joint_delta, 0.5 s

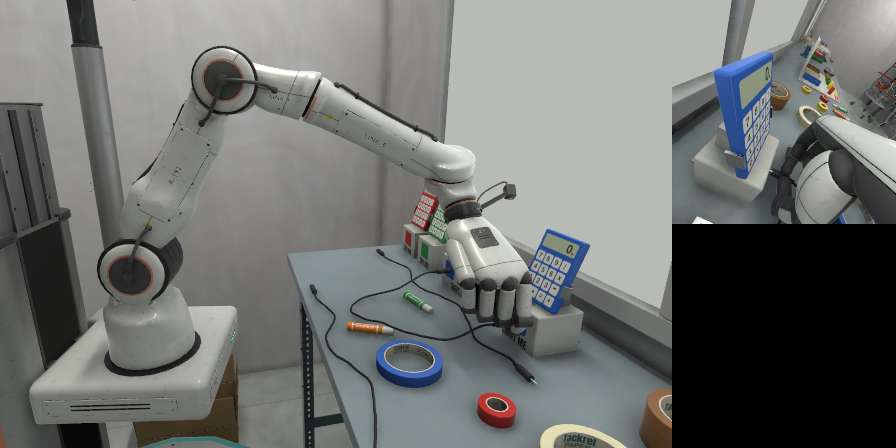R joints -3 23 94 -63 71 89, 688 -98 36, 13 1 -99, 13 -99 0, 0, tips 24 55 153, 26 79 155, 9 64 89, -15 61 79, -31 60 72. Torso joints 342. Base. Camera 381 -712 401, 4 96 -27, 100 -4 0

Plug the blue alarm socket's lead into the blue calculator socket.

R493531454493551508500t505522487i505479487m500500500r500500500l501500500
